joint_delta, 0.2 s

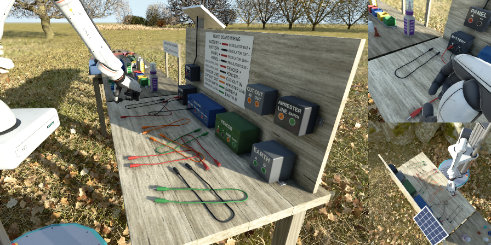R joints -46 29 121 -56 -25 83, 370 507 106, -30 29 -91, 70 71 0, 8, tips 24 46 154, 25 88 157, 9 62 106, -14 57 94, -30 56 85. Torso joints 591. Base. Camera 606 -636 495, 7 91 -42, 100 -7 0

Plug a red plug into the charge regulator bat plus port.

R524541439335446607501t500499500i500500500m500501499r500500500l501500500 B500500500
